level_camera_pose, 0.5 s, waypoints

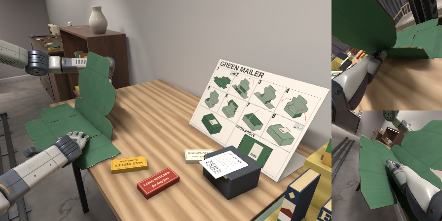R -356 534 691, -18 93 33, -15 -35 92, 28, tips 56 104 74, 27 144 97, 5 151 104, -17 143 99, -40 121 88. L -323 474 1008, -3 97 -24, 3 24 97, 30, tips 56 -103 75, 25 -143 97, 5 -154 101, -17 -142 101, -40 -121 88. Base. Camera 1293, 0 44 90, 100 0 0
R411634423482593533485465592028t500500500i500500500m500500500r500500500l500500500 L419618502497597476503524597030t500500500i500500500m500500500r500500500l500500500 B500500500

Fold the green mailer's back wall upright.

R411636422480594527486470594026t500499501m495497504r497492507l500499498 L409618499472592474478520595031t499500499i504494492m500500501r499497496l500501500
